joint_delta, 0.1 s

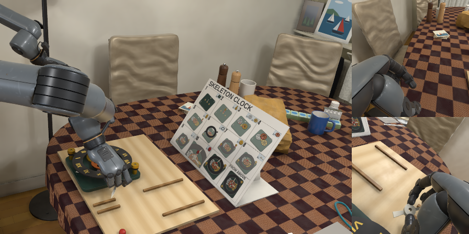R joints 76 83 -100 120 -127 81 -29, 446 -329 58, 20 6 -98, 12 -99 -4, 7, tips 17 29 107, 25 61 109, 6 44 66, -13 42 59. L joints 75 94 -83 131 -127 46 -65, 496 167 175, 18 -51 -84, -87 -48 10, 13, tips 16 -26 123, 25 -67 125, 6 -43 74, -13 -40 67. Torso joints 618. Base. Camera -12 -1092 736, 59 68 -44, 79 -61 11

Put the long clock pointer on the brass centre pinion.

R519433509464566565585493t501504499i500496498m500500499r500500499 L500500500500501499499501t500500500i499500500m500500500r500500500 B500500500
